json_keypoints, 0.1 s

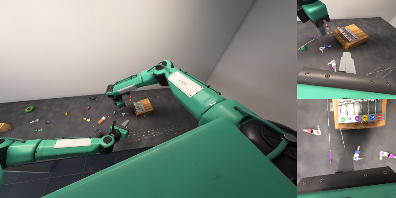R 634 -19 65, 2 -22 -98, -100 -9 0, 0. L 460 -6 114, 65 -60 -47, -68 -73 0, 0. Base. Head -22 51. Camera 127 -27 751, 57 -24 -78, -38 -93 0
{"right": {"points": [632.2, 7.4, 182.1, 644.4, -17.8, 65.0, 624.5, -19.6, 65.0]}, "left": {"points": [382.1, 66.2, 170.3, 452.8, -13.4, 114.1, 466.5, 1.2, 114.1]}, "base": [0.0, 0.0, 0.000], "head": [-0.386, 0.898]}

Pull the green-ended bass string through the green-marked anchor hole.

{"right": {"points": [631.2, 5.7, 179.4, 642.6, -22.3, 62.9, 622.4, -23.5, 62.9]}, "left": {"points": [382.2, 66.1, 170.3, 452.9, -13.5, 114.1, 466.5, 1.1, 114.0]}}
